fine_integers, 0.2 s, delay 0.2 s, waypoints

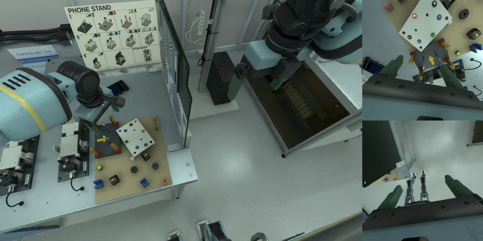R 393 -179 348, 0 0 -100, 0 -100 0, 110. L 551 223 126, 0 1 -100, -76 65 0, 95. Base. Camera 195 80 655, 46 -18 -87, -30 -95 4
39317,-17894,34765,-31414,3,19,11000,55119,22278,12570,-13113,28487,92,9533,0,0,0

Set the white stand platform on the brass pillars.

39327,-17885,34783,-31415,0,-1,11000,50860,15231,9327,-5943,30828,-65,10773,-21,-27,2
